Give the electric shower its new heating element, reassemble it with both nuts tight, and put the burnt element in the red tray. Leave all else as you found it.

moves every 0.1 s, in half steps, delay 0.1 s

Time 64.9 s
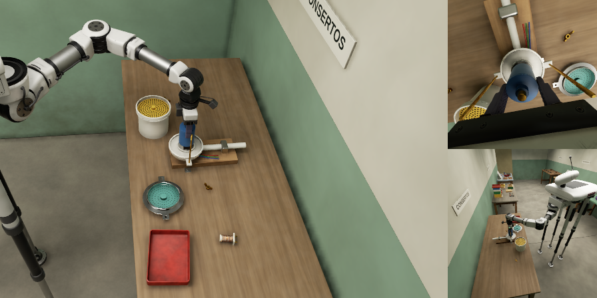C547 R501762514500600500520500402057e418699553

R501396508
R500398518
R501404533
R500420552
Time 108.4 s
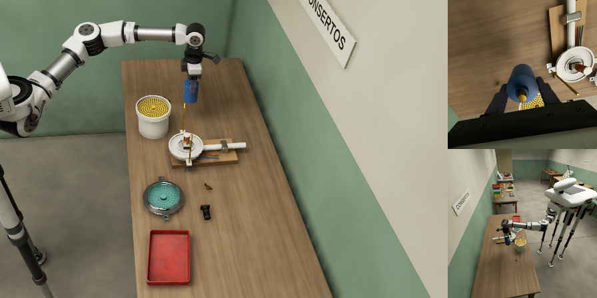C547 R501746560500600500520500402057e412700553

R500408453
R499416442
R501432425
R501452409
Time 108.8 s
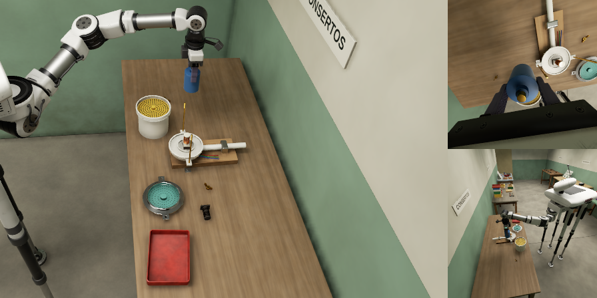C547 R501729551500600500520500402057e413693549

R500480401
R498504399
R499532405
R500556416
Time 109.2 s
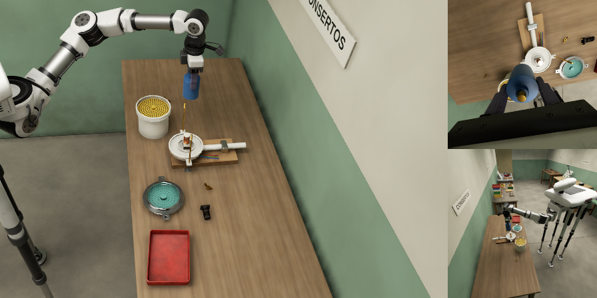C547 R501724528500600500520500402057e415688545

R500580438
R500594456
R499600473
R500602484
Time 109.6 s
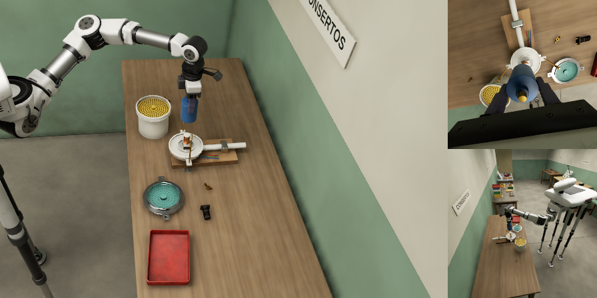C547 R501739517500600500520500402057e417693547

R501602493
R500594497
R500574500
R499548502
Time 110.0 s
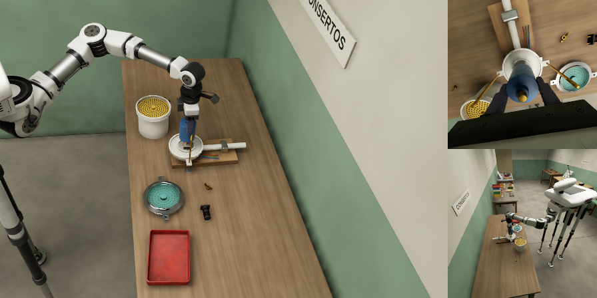C547 R501763514500600500520500402057e418704550

R499524502
hold
hold
hold
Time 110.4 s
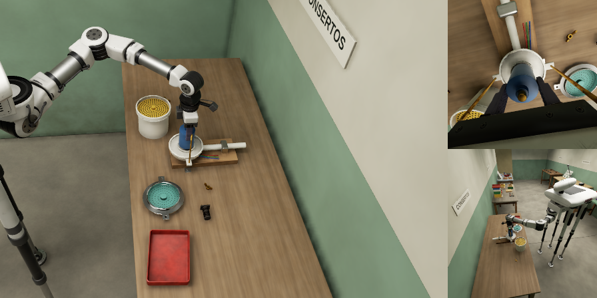C547 R501767514500600500520500402057e418705551

hold
hold
hold
R501500498
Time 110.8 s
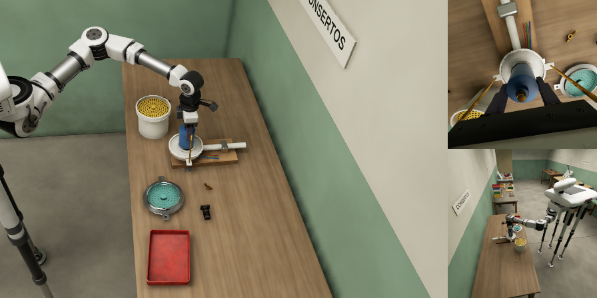C547 R501767515500600500520500402057e418705551

R501502498
R501506498
R500510500
R500510500
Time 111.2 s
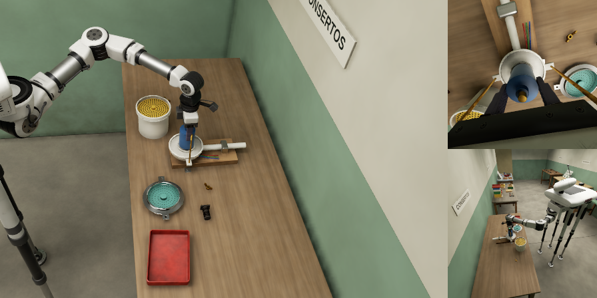C547 R501768514500600500520500402057e418705551

R500510500
R500510500
R500512500
R500510500
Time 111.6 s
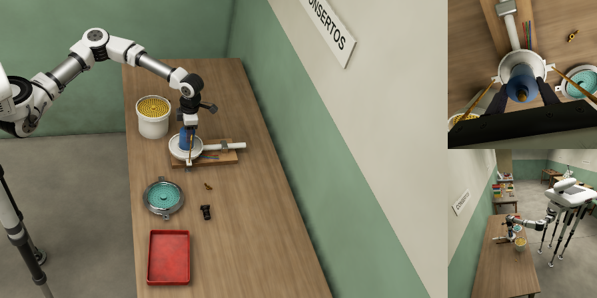C547 R501770514500600500520500402057e418706551

hold
hold
hold
hold
